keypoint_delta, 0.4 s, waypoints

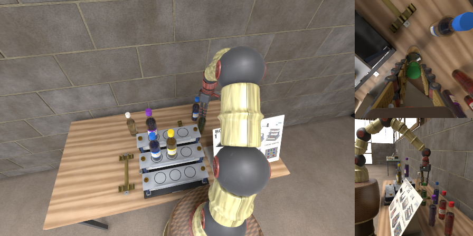R 166 754 664, 0 100 0, 49 0 87, 27. Base. Camera 1716, 0 77 63, 100 0 0

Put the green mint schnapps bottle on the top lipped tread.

R470352492501500512500500487 B500500500
